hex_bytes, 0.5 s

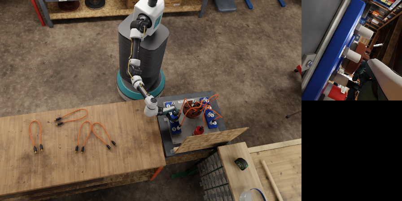R 343 1448 596, 76 23 -60, 62 -2 78, 8, tips 16 33 105, 17 67 107, 7 45 63, -10 43 56, -22 42 51. Base. Camera 2387, 9 89 45, 100 -10 0

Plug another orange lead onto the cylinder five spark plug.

7A38005CD800800800D488107E881280D7E580E8007F186C8027F984C80A7DC86C800800800
